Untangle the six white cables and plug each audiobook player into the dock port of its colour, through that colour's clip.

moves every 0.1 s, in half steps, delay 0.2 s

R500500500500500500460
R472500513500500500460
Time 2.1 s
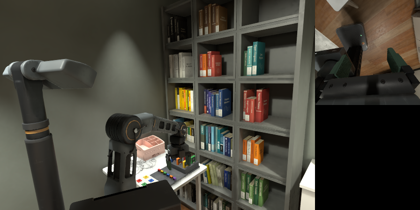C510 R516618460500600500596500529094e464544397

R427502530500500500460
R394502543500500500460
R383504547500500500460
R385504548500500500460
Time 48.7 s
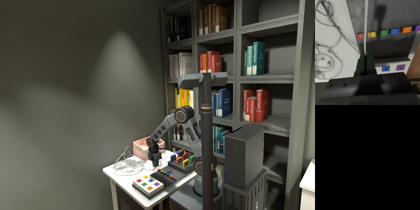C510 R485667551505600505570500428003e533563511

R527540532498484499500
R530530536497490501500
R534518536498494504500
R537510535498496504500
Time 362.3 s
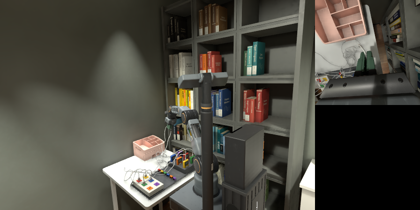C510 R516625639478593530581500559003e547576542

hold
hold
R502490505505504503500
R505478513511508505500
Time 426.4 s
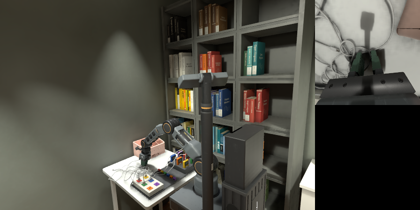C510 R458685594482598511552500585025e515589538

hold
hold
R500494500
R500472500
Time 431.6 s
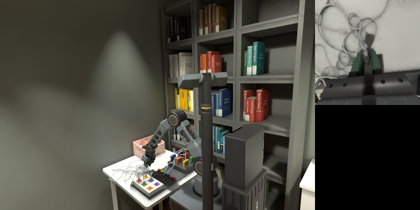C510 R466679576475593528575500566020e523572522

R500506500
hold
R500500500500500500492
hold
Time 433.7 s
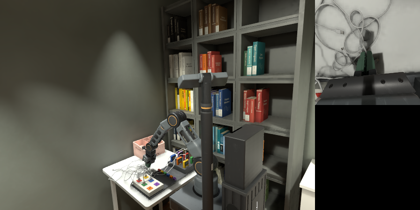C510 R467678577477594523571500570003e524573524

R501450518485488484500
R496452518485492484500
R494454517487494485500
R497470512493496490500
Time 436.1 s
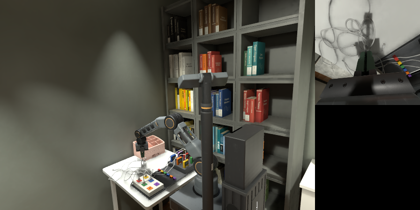C510 R457660580499600508600500509003e518578526

R459532483497570501500
R459532483497570501500
R465536486499566502500
R470538488500556500500
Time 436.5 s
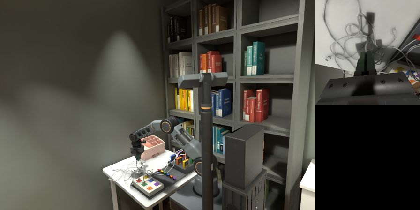C510 R449665577503600507591500459003e511584527

R479544493500534500500
R485548495
R491552496
R495548497
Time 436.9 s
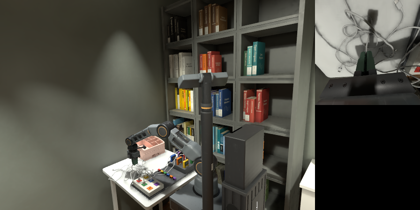C510 R443674574505600505569500427003e505591528

R498532499
hold
hold
hold
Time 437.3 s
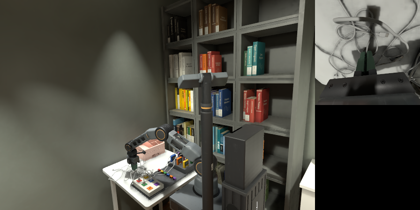C510 R441683574505600505568500427003e502596529

hold
R500500500500500500515
hold
hold
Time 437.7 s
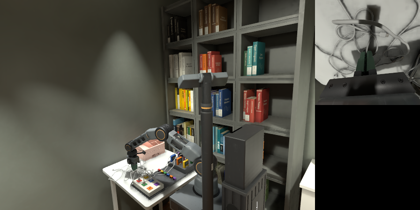C510 R441683574505600505568500427003e502596529

hold
hold
hold
hold
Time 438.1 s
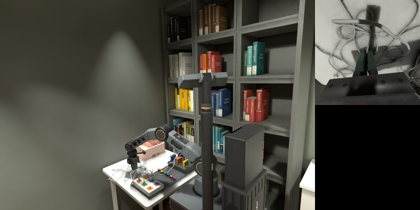C510 R441683574505600505568500427011e502596529

hold
R500484500
R500454500
R505436504500494500508
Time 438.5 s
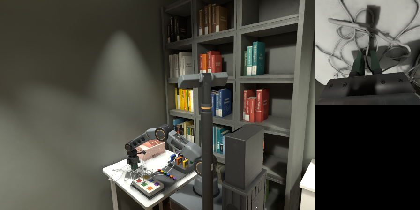C510 R441683574505600505568500427018e502596529

R511436510497484501500
R520450518497464501500
R531464528496444500500
R538474533496430500500
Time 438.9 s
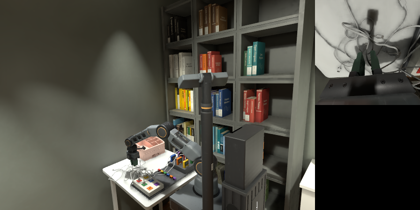C510 R442672575504600505572500431018e505591528

R540476536496426500500
R540476536497424503500
R542476537495424502500
R542476537496426500500
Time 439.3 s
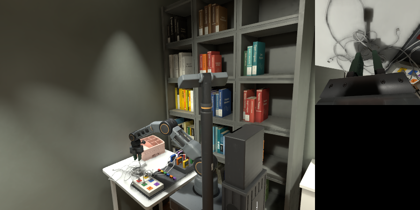C510 R449666581502600503595499469026e511587530

R542476537496424500500
R531482528497440501500
R516490514
R503498503500492500500
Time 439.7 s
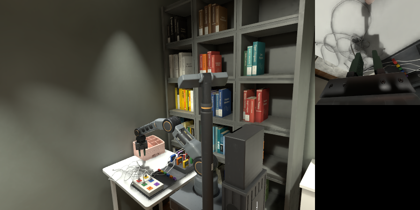C510 R459660590500600500596500529026e517584533

hold
hold
hold
hold
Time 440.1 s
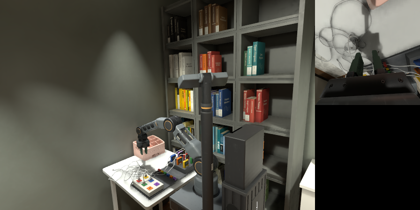C510 R460659591499600500593501536026e517584534

hold
hold
R475506488500508500500
R449514481500516500500
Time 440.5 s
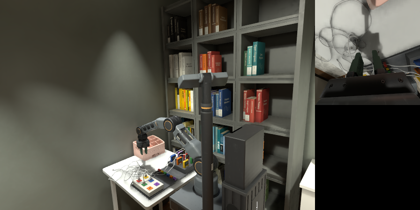C510 R460659591499600500593501536026e517584534

R435518474500518500500
R440520477500518500500
R455526483500514500500
R471534491500508500500
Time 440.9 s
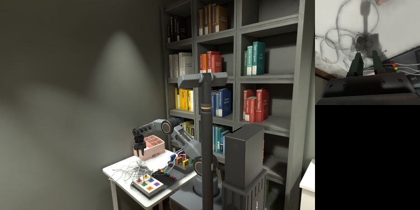C510 R451662587500600500596500528026e512588533

R486540496500504500500
R495544497
R500550500
R502546501
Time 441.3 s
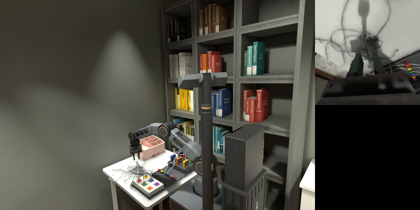C510 R445668585500600500598500521026e507593534

R502528501
hold
R500500500
R500500500500500500492
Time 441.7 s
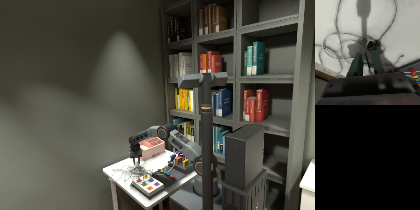C510 R445677585500600500598500521026e506597535

hold
hold
hold
R500498500500500500492
hold
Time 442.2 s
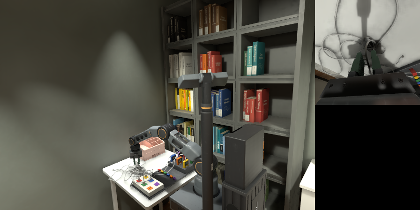C510 R445677585500600500598500521018e506597535

R500500500500500500496
hold
R500500500500500500497
hold
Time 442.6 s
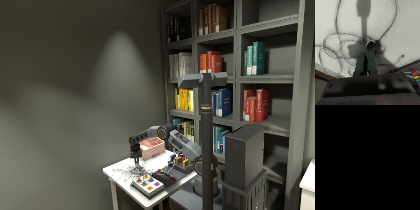C510 R444677585500600500598500521004e506597535

hold
hold
R499468502
R499434506
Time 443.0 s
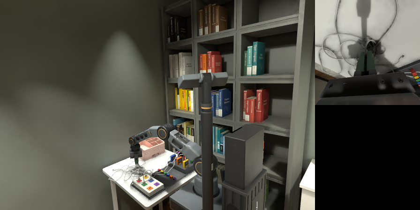C510 R444677585500600500598500521003e506597535

R498414508
R498416508
R497418507
R498418508500502500500
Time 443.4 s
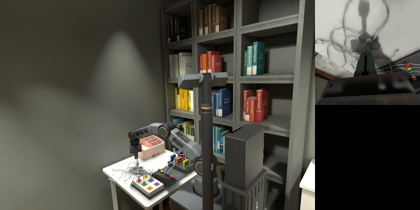C510 R444664586500600500598500521003e508593534

R498418510
R496418509
R496420509505500504500
R496420509507502510500
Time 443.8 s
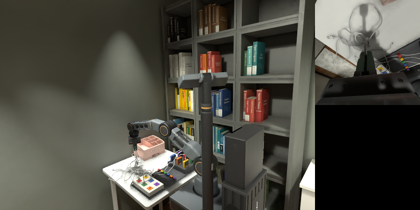C510 R444645588500600500598500520003e509592534

R495416511509502513500
R494418513511500514500
R494420513514500513500
R493418515515502516500
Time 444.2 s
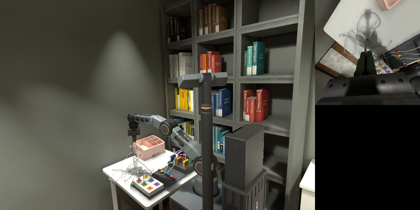C510 R443630590493600505598506519003e510589533

R494426513514502517500
R495438511513502515500
R497456507509500509500
R497476505
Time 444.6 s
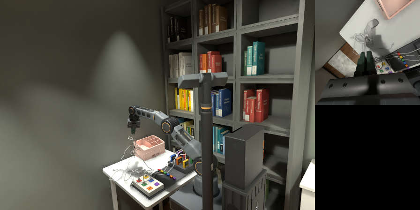C510 R441612592481597516597516519003e513585531

R499492502
hold
R500500500
hold
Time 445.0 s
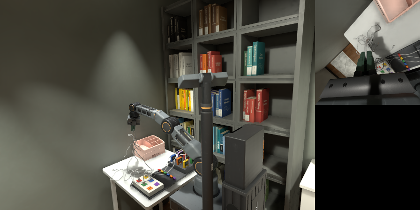C510 R441609593479596518596517520003e513585531

hold
hold
hold
hold
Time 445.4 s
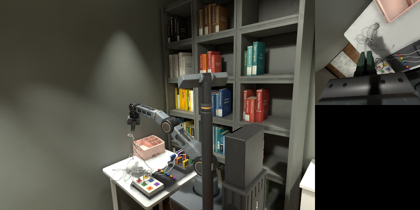C510 R441609593479596518597517520003e513585531

hold
hold
hold
hold
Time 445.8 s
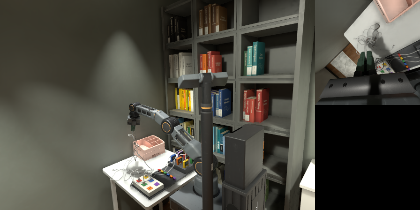C510 R441609593479596518597517520003e513585531

hold
hold
hold
hold
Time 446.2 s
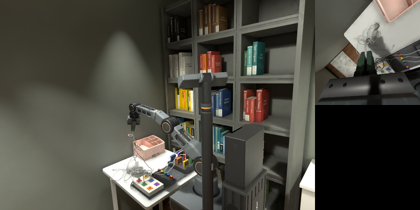C510 R441609593479596518597517520003e513585531

hold
hold
hold
hold
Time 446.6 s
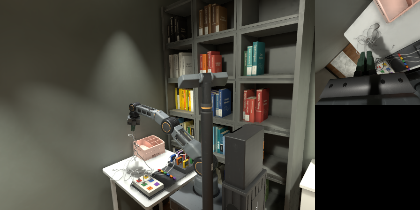C510 R441609593479596518597517520003e513585531

hold
hold
R499460497507500510500
R498418495514500517500
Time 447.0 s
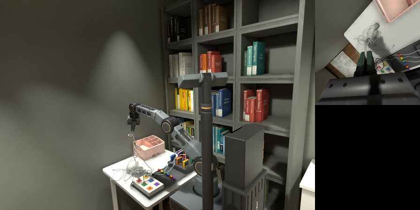C510 R441609593479596518597517520003e513585531

R502392490520498523500
R500398491520498523500
R500398491520498523500
R498398490521500525500
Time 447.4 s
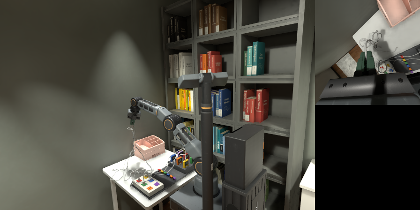C510 R441591592466590529593528523003e518578527

R498406490523498526500
R500418491521498525500
R501446494513500515500
R500474496506500507500
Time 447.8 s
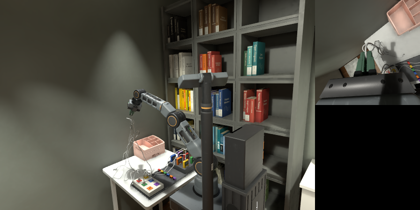C510 R441573590452578540588539529003e522573522

R498494499
hold
hold
hold
